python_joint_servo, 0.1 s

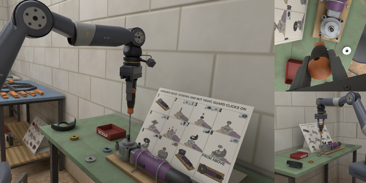R joints -15 39 49 0 92 -128, 586 141 251, 1 0 -100, -61 -79 0, 31. Torso joints 453. Camera 348 -617 411, 32 93 -17, 95 -32 6
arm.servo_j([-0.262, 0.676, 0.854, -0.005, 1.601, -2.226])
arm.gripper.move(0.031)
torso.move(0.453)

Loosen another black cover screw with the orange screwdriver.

arm.servo_j([-0.263, 0.673, 0.834, -0.007, 1.626, -2.025])
arm.gripper.move(0.000)
